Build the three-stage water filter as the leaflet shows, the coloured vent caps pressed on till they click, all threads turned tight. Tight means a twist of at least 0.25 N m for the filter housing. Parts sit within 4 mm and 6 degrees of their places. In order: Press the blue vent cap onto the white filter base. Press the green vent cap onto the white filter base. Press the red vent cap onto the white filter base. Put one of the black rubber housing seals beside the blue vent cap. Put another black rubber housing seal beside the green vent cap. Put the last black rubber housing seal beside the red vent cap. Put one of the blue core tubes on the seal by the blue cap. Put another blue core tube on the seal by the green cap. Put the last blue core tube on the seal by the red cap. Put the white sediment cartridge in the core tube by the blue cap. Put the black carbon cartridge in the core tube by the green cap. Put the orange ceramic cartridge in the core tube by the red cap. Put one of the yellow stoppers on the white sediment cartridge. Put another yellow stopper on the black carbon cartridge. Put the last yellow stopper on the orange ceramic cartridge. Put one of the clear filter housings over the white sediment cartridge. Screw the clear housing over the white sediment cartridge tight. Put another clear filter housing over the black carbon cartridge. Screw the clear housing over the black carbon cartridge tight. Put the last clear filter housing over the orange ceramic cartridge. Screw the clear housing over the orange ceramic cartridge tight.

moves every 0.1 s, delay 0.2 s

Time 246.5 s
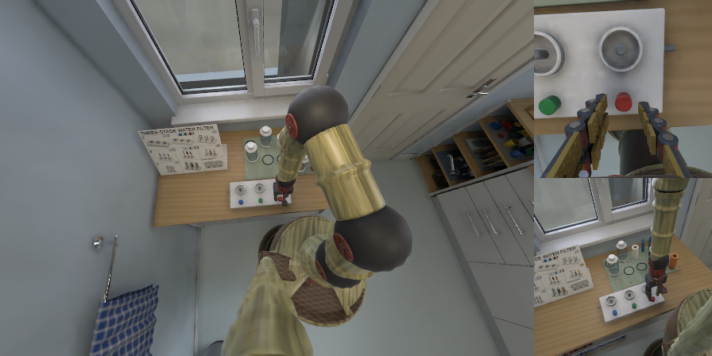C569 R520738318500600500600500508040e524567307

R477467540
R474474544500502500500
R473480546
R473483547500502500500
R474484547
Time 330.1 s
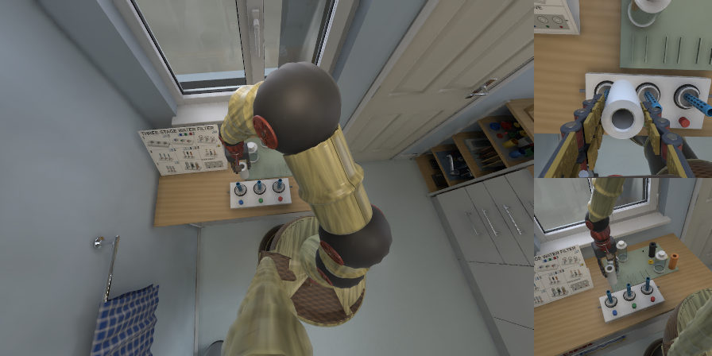C569 R469698341501600501599499516046e511545290

R494507490499502501500
hold
hold
hold
hold
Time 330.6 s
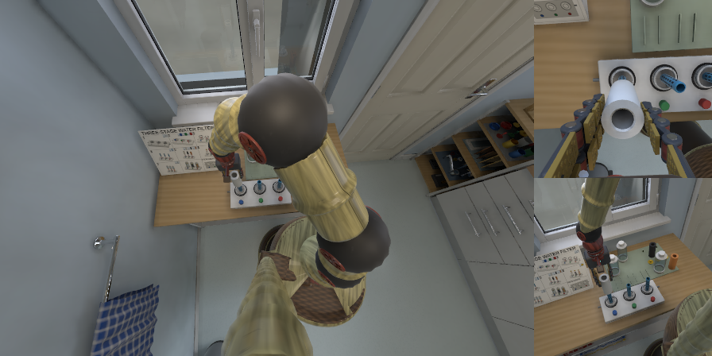C569 R462699332500600500600500509046e507545287

R500503498
R499507499
R500511499
R500513500
R501521499
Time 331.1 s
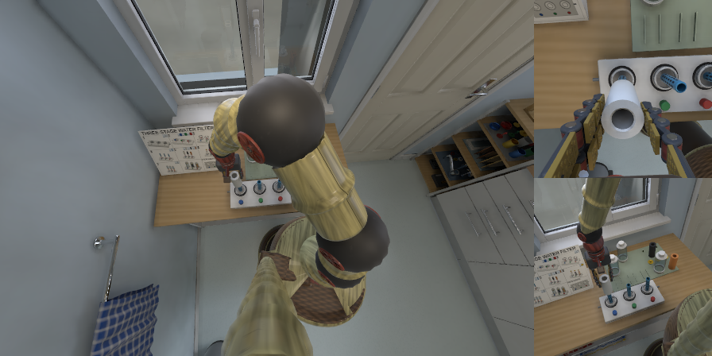C569 R462701332500600500600500509046e506546288

R501528499
R501536498
R501539498
R501537498
R501531499
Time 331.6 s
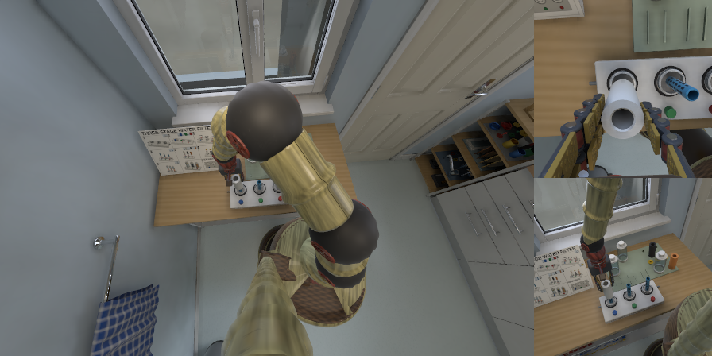C569 R462714332500600500600500509045e500554293

R501523499
R501516499
R501509498
R501506498
hold
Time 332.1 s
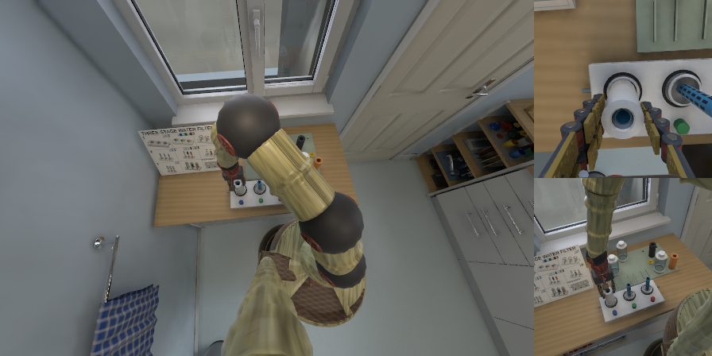C569 R462729332500600500600500509045e494565299

R501500499
hold
hold
R501500499500500500516
hold
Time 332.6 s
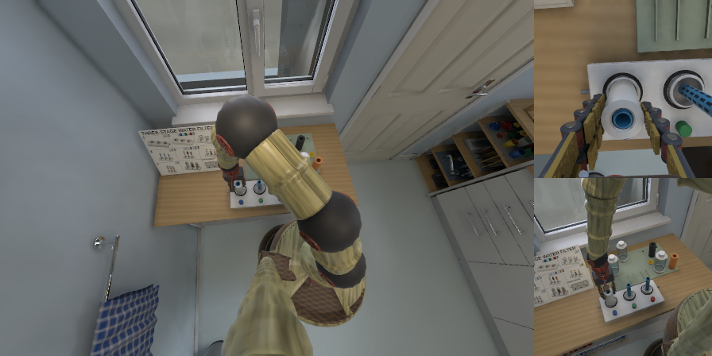C569 R462731332500600500600500509046e493566300

hold
hold
hold
hold
hold
hold
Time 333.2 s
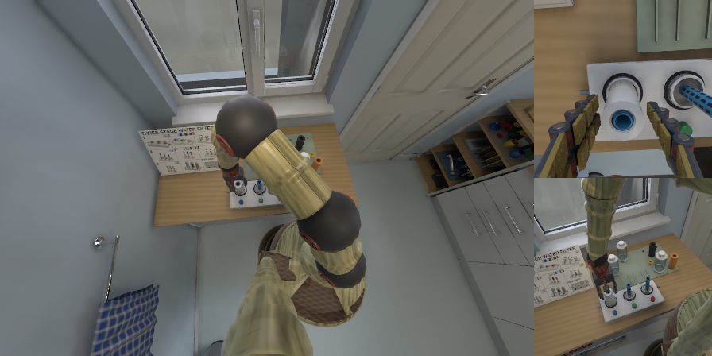C569 R462732332500600500600500509062e493566300

R501492499
R501481499
R506471503
R516466510
R528471520
R538482531
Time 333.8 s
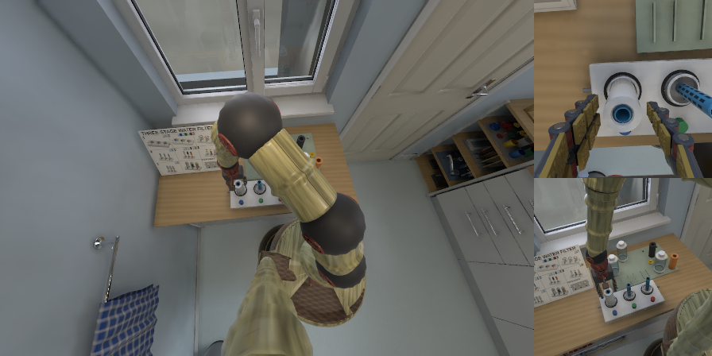C569 R463726332500600500600500509062e496562298

R545494536
R547500538
R547501537
R547501536
R547501536
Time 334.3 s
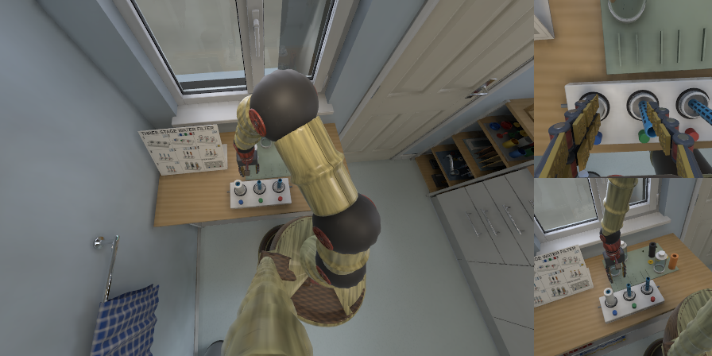C569 R481718347499600499600501509062e510557304

R547502537
R547502538
R547502538
R547502537
R547502537
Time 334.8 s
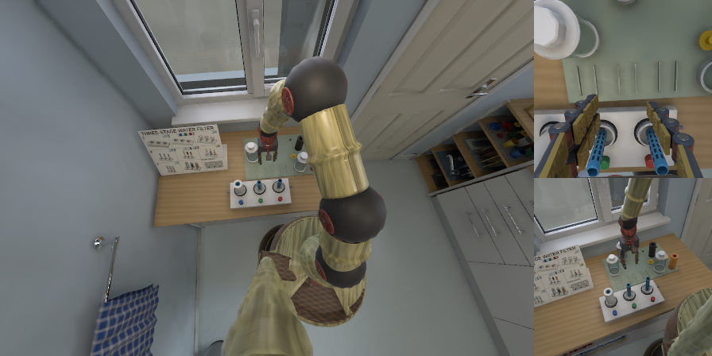C569 R504720366499600499600501509062e524560315

R547501538
R547501538
R547502537
R547502537
R546503536
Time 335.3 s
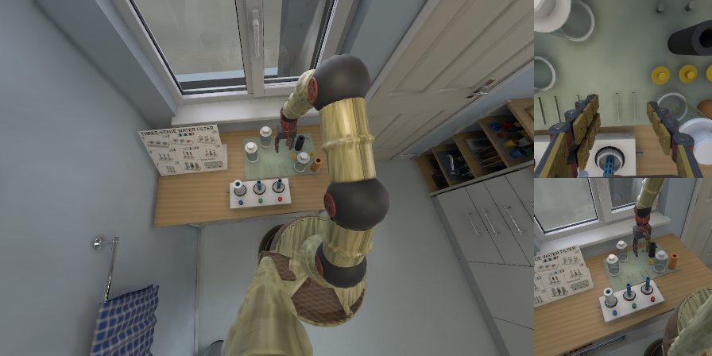C569 R527721385499600499600501509062e537566324

R543503535
R537505530
R528506522
R518506512
hold
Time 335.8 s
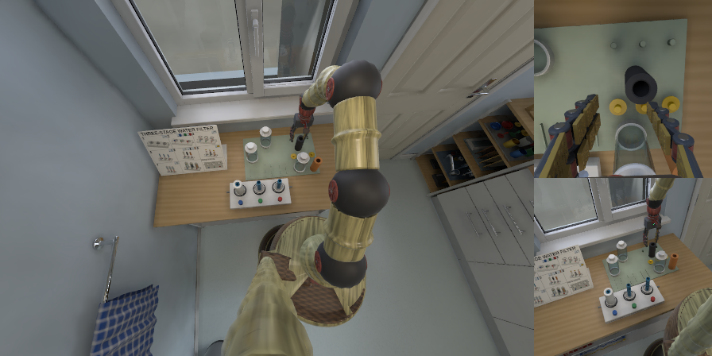C569 R549724403499600499600501509062e549575333

R502499500
hold
hold
R501507499
R501515500
